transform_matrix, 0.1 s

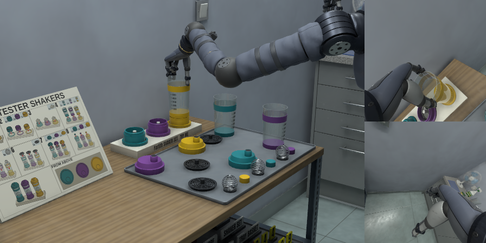R 587 -32 449, 0 0 -100, 100 0 0, 96, tips 15 -12 123, 21 106 124, 4 106 125, -13 107 122, -28 104 102. L 622 555 208, 1 1 -100, -90 -43 -1, 78, tips 16 -2 126, 24 -94 126, 6 -95 126, -10 -42 56, -22 -42 51. Base. Camera -1439 1007 738, 93 -21 -31, -22 -98 0
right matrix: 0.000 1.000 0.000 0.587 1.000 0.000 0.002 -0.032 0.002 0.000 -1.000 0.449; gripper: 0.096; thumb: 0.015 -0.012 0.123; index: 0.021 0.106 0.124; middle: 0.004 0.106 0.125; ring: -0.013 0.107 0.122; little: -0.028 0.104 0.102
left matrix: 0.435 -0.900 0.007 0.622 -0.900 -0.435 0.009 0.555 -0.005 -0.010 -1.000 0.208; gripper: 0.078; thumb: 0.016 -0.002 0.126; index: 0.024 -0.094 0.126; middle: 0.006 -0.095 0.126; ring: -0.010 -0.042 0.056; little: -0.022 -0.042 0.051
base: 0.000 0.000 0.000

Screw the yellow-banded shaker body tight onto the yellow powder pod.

right matrix: 0.000 1.000 0.000 0.589 1.000 0.000 0.000 -0.031 0.000 0.000 -1.000 0.449
left matrix: 0.040 -0.999 0.000 0.622 -0.999 -0.040 0.005 0.557 -0.005 0.000 -1.000 0.203; gripper: 0.063; thumb: 0.016 -0.033 0.124; index: 0.023 -0.078 0.127; middle: 0.006 -0.080 0.125; little: -0.021 -0.041 0.052
